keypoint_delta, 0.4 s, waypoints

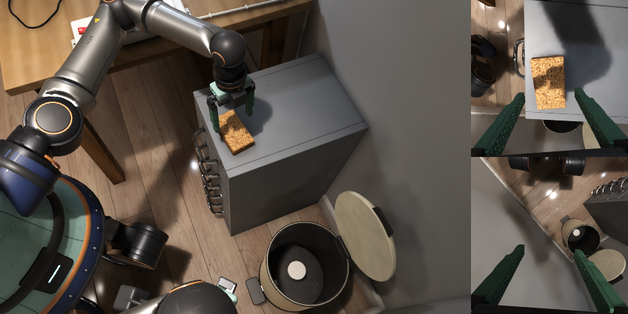R -30 545 3, 0 100 0, 40 0 92, 80. L -5 746 461, 3 100 -5, 86 0 51, 80. Camera 1443, 0 90 43, 100 0 0

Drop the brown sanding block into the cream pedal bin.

R500500500 L502555498500499499500499499
